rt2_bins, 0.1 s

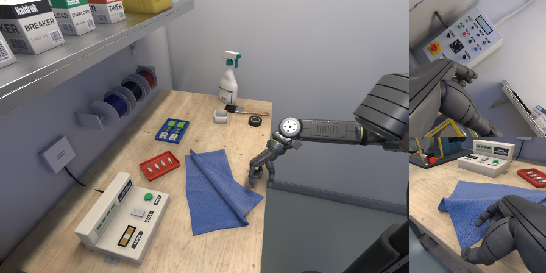R 144 -390 944, 30 55 -78, 88 -48 0, 25, tips 13 13 104, 13 65 105, 5 37 63, -8 34 55, -18 33 49. L 556 111 1307, 8 -98 17, -99 -9 -6, 81, tips 13 10 103, 18 -89 104, 3 -89 105, -11 -90 102, -24 -88 86. Camera 505 -96 1501, -37 -68 -63, -87 49 -2

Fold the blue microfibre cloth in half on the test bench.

0 130 129 123 127 128 132 175 128 128 128 128 128 128 128 128 128 128 128 128 128 128 128 128 128 128 128 128 128 0 128 128 128 128 128 128 128 128 128 128 128 128 128 128 128
